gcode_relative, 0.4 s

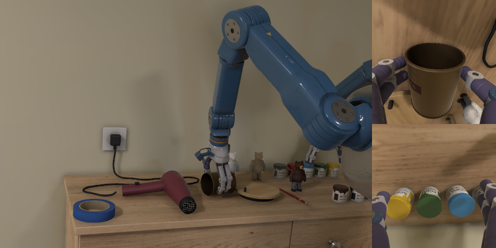R 659 -225 81, 0 0 -100, 0 100 0, 126, tips 0 -75 146, 12 74 147, -12 74 147. L 548 289 43, 26 -11 -96, 95 20 23, 75, tips 0 45 146, 12 -46 147, -12 -46 147. Camera -707 858 467, 93 -33 -17, -33 -94 8

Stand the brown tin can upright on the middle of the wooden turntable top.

T2 G91 G1 X0.4 Y0.3 Z-1.4 A0.0 B0.0 C0.0 S61.2
T2 M100 (thumb) 0.0 -10.2 -0.4
T2 M100 (index) 0.0 8.0 -0.5
T2 M100 (middle) 0.0 8.0 -0.5
